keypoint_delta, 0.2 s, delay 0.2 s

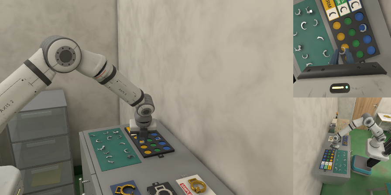R -12 545 943, -4 92 39, 99 0 11, 21. Base. Camera 599, 1 34 94, 100 -2 0

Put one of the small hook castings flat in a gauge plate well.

R568515487506501500497500499
